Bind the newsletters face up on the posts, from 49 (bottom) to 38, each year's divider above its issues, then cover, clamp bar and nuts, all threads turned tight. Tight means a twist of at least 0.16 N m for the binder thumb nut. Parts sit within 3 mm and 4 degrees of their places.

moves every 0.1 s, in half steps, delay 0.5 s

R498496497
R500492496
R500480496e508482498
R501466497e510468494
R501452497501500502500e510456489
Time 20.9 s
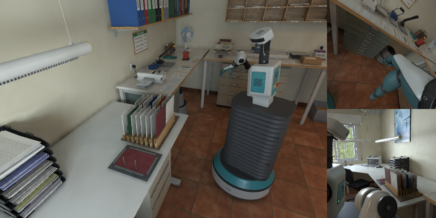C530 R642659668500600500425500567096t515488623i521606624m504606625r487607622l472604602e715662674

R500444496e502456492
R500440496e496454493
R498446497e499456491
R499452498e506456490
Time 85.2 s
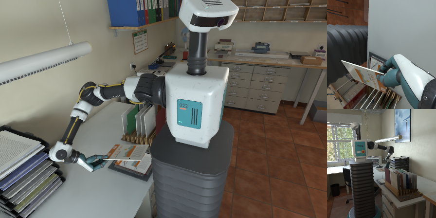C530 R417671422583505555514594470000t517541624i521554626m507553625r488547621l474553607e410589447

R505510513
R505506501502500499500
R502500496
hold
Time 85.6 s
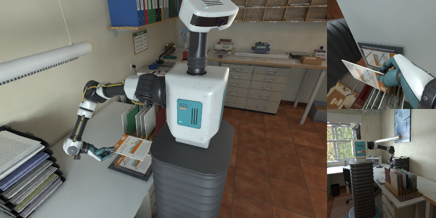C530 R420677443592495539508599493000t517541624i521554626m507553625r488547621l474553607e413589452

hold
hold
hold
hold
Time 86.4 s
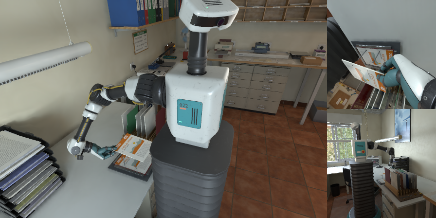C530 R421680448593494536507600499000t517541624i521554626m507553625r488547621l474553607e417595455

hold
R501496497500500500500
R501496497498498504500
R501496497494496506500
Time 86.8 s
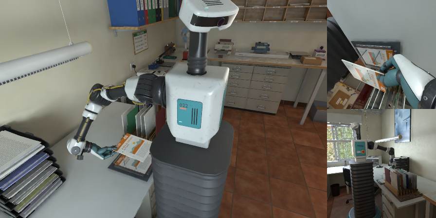C530 R421680448593494536507600499000t517541624i521554626m507553625r488547621l474553607e417594455

R501498497493494509500
R500500496492494510500
R500500496492496510500
R501498497494496506500
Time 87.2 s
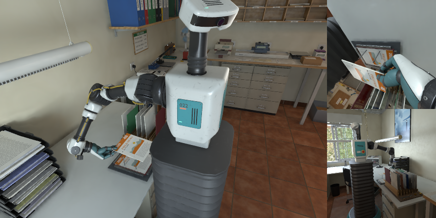C530 R421680447593494536507600499000t517541624i521554626m507553625r488547621l474553607e417594455

R502496496495498503500
R503496498
hold
hold
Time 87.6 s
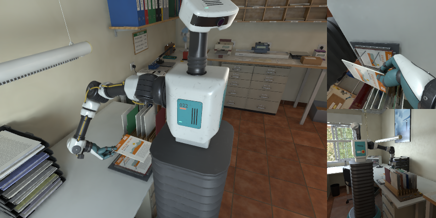C530 R420681447592500539502600495000t517541624i521554626m507553625r488547621l474553607e414589454

hold
hold
R502496499
R502498499
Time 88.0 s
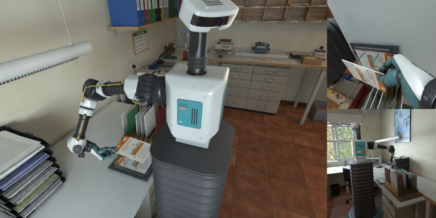C530 R420682447591505541499600491000t517541624i521554626m507553625r488547621l474553607e412586452

R502500499
R502504499
R502508499
R502512499
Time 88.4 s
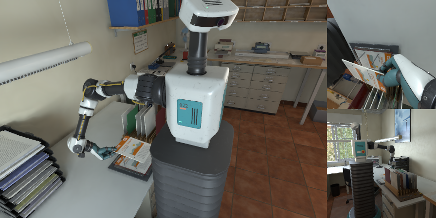C530 R420682447591505541499600491000t517541624i521554626m507553625r488547621l474553607e412586452

R503514498
R503514498
R503514498
R503510498
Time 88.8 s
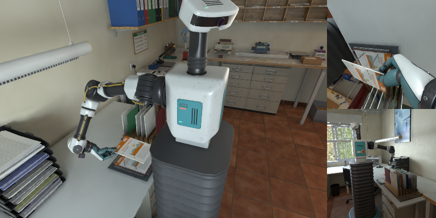C530 R420683447591505541499600491000t517541624i521554626m507553625r488547621l474553607e414588454

R503508498
R502504496
hold
hold
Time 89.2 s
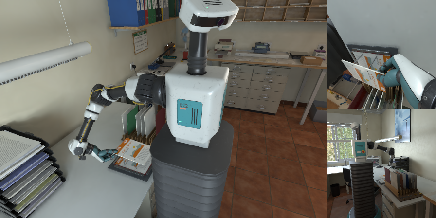C530 R420687447591505541499600491000t517541624i521554626m507553625r488547621l474553607e418595456

hold
R502500499
R502504499
R501510497
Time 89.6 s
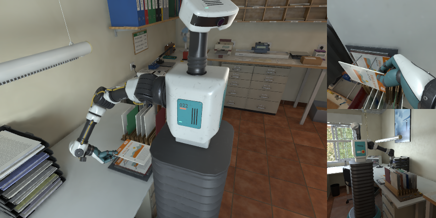C530 R420689447591505541499600491000t517541624i521554626m507553625r488548621l474553607e420600457

R501516497
R501522497
R503522498
R503516498
R503508498
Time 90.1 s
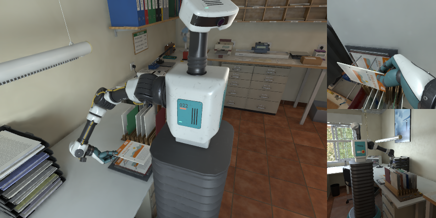C530 R420690447591505541499600491000t516540624i521553626m507553625r488548622l474553607e421601457

R502502496
hold
hold
hold
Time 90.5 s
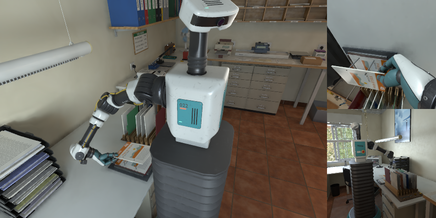C530 R420694447591504541499600490000t516540624i521552626m507553625r488550622l474553607e424608456

Rt500517493i499489496m499494497r500498499
R500496500t501500500i500499500m500499500r500499500
R494494501499500503500t500498500i500502500m500502500r500502500l500502500
R487494505499500505500t500497500i500506501m501504500r500504500l500505500
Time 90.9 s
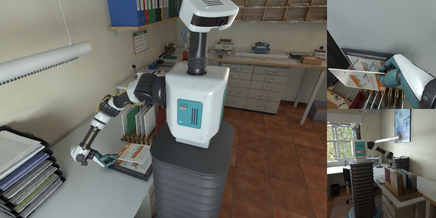C530 R420696447591504541499600491000t515540624i521552626m507554626r488551623l474553607e426611455

R476492510495500512500t500495499i500511500m500507499r501510499l499507501
R469492514493500516500t500494500i500508500m499506499r501508499l499507501
R462486515492500518500t500497500i499503499m498503499r500507499l499505501
R464482510491498519500m498500500r500502499l499503501
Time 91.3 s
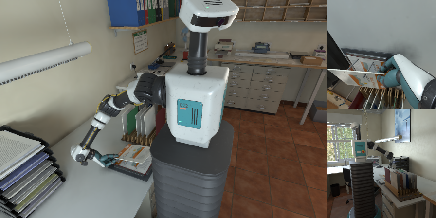C530 R420696447591505541499600490001t515538624i522552626m507555626r487552623l474553607e426611455

R474478492486490515500m498499500
R489478469482480508500l500501501
R507480438478468502500l500501500
R521482413475458496500
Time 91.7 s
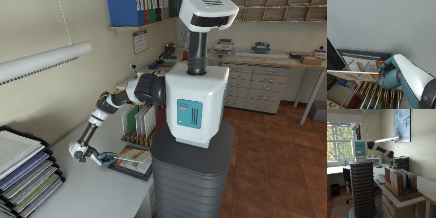C530 R415696449591513540491599487015t515532624i522562626m507562625r488560622l473561608e423607456

R529484395471448494500
R529480383467442496500
R526474378465440500500
R523466377465442504500
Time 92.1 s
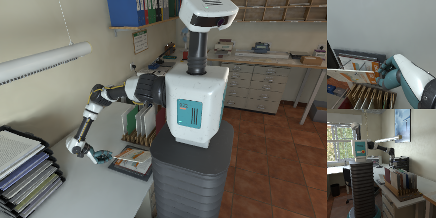C530 R410693447585525546485596476014t515532624i521561625m504561625r488561621l472563609e417595456

R520460377466442509500
R516452377465444511500
R503446380463444512500
R490444385461446509500
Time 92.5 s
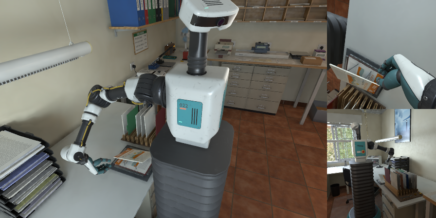C530 R414691427565535567500589454014t515532624i521561625m504561625r488561621l472564609e416596453

R473446391458448504500
R459448394458450499500
R446450400456452493500
R439452401454452490500
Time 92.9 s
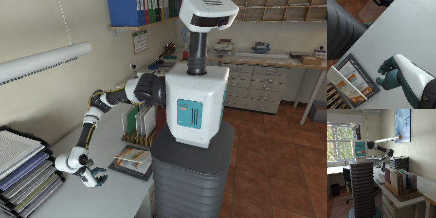C530 R415684404533555576517576437014t515533624i521561625m504561625r488561621l472564609e416601450

R439448404453450488500
R445446407453450491500
R449440409452450493500
R454438411450452494500
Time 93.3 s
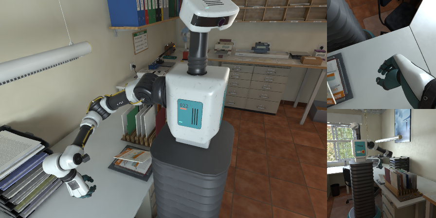C530 R408674382506576564539558428014t515533624i521561625m504561625r488561621l472564609e416607444

R460432412448452498500
R465430414447454501500
R467426417448454503500
R471422420446454504500
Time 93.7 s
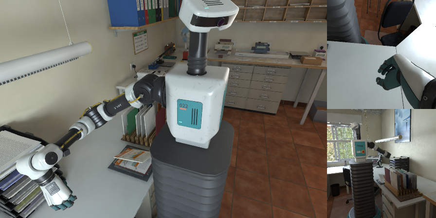C530 R396665363495593537566531432014t515533624i521561625m504561625r488561621l472564609e415612432

R477416421446456506500
R481414425447458508500
R486418434451462508500
R488426444456468508500
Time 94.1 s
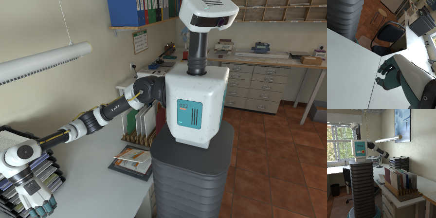C530 R387653344490599501586509449014t515533624i521561625m504561625r488561621l472564609e412612420

R494444462469478507500
R497460476478486506500
R501478490
R503490498496498500500
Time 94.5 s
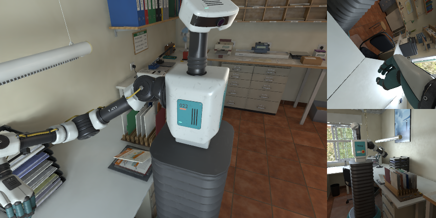C530 R382636327491592462597499476014t515533624i521561625m504561625r488561621l472564609e411610409

hold
R503496501
hold
B499500500
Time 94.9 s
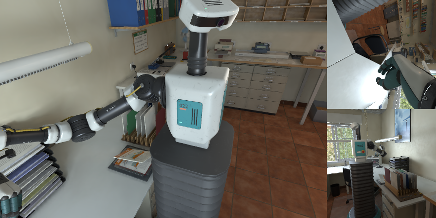C530 R381627319495582444600500490014t515533624i521561625m504561625r488561621l472564609e410606402

B494501499
B487502498
B479503497
B472504496
B465505495
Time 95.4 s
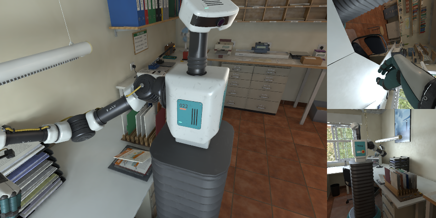C530 R380626319495582443600500491014t515533624i521561625m504561625r488561621l472564609e409606401

B458506494
B453507493
B447508492
B443508491
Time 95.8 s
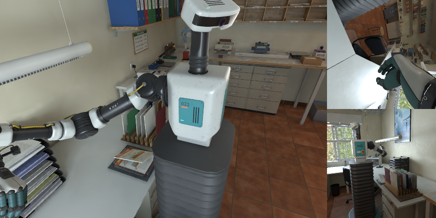C530 R383626325495582443599500490014t515533624i521561625m504561625r488561621l472564609e412606407

B438509490
B433510490
B430511490
B428511489
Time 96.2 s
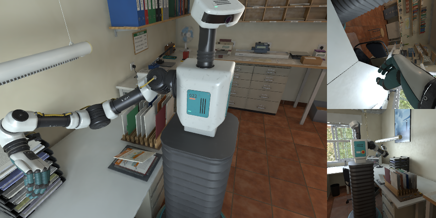C530 R391626344494582443599500488014t515533624i521561625m504561625r488561621l472564609e420606423

B426511489
B427511489
B427511489
B426511489
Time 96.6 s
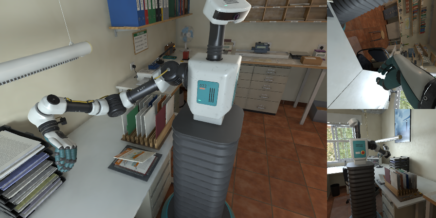C530 R403626370492582443599499485014t515533624i521561625m504561625r488561621l472564609e434606448

B428510489
B430511489
B432510489
B435510490
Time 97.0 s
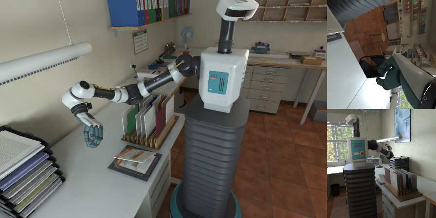C530 R418626402490582444598500482014t515533624i521561625m504561625r488561621l472564609e452606477

B439509491
B444508492
B449507492
B456507493
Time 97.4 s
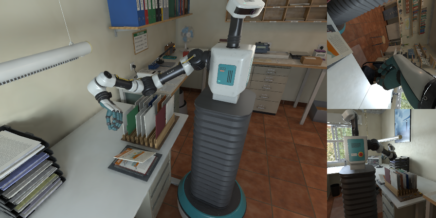C530 R434626431488582444598500479014t515533624i521561625m504561625r488561621l472564609e470606506

B461506494
B468505496
B475503497
B482502497
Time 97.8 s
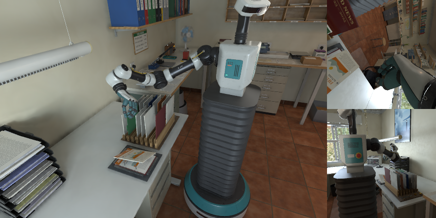C530 R448626456487582444597500476014t515533624i521561625m504561625r488561621l472564609e486606530

B489501498
hold
B496499500
B493496499
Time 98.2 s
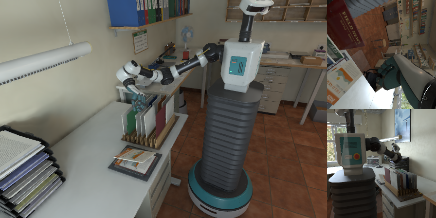C530 R457626470486582444597500475014t515533624i521561625m504561625r488561621l472564609e497606545

B487492498
B481488497
B475486496
B471484495
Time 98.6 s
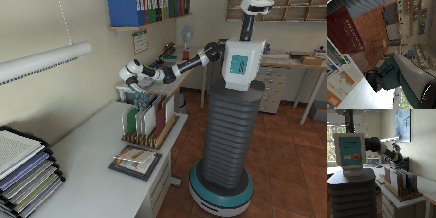C530 R459626474486582444597500474014t515533624i521561625m504561625r488561621l472564609e501606550

B467481495
B464479494
B461478494
B459477493
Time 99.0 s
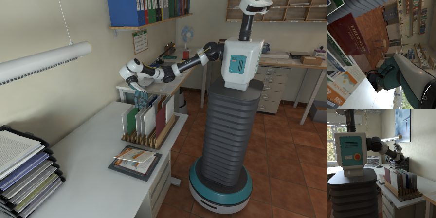C530 R458626482485582445596500474014t515533624i521561625m504561625r488561621l472564609e501606557

B457475493
B455474493
B455474493
B455474493
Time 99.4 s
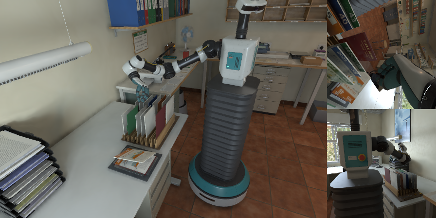C530 R458626501484582445596500472014t515533624i521561625m504561625r488561621l472564609e502606574

B456475493
B457476494
B460478494
B463479494
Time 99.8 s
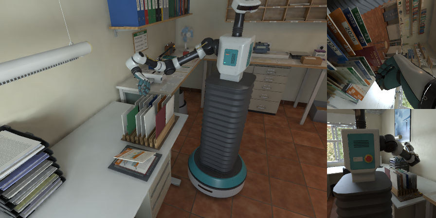C530 R458626525483582445595500470014t515533624i521561625m504561625r488561621l472564609e503606597

B467480494
B471483495
B475486496
B480489497
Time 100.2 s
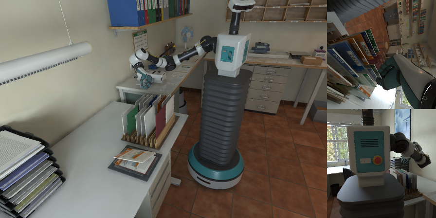C530 R459626549482582445595500468014t515533624i521561625m504561625r488561621l472564609e505606620

B485491498
B490494499
hold
hold
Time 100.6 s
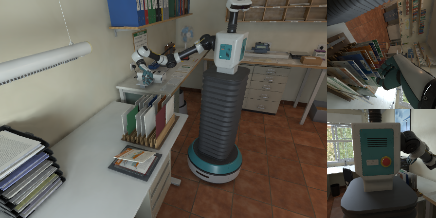C530 R460626568481582446594500467014t515533624i521561625m504561625r488561621l472564609e507606639

hold
hold
hold
hold
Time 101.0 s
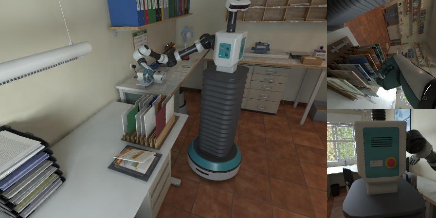C530 R460626575481582446594500466014t515533624i521561625m504561625r488561621l472564609e508606647

hold
hold
hold
R503506501
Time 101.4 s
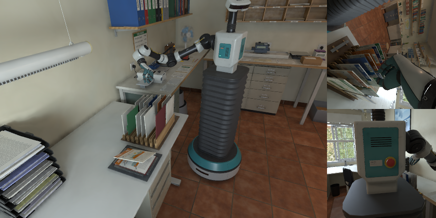C530 R460626574481582446594500466014t515533624i521561625m504561625r488561621l472564609e508606647

R501518502499498498500
R499538503498498497500
R498552504498498497500
R499570505499496494500
R498576508499496494500
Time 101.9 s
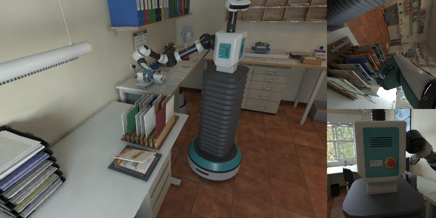C530 R460626574481582446594500466014t515533624i521561625m504561625r488561621l472564609e508606647

R499574505499496494500
R499568505
R502554503499498498500
R502544503500498500500
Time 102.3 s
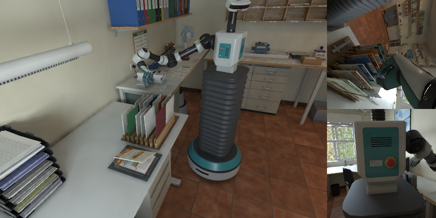C530 R459633575483582445595497468014t515533624i521561625m504561625r488561621l472564609e509608646

R501532502
R501526502
R499518503
R499514503
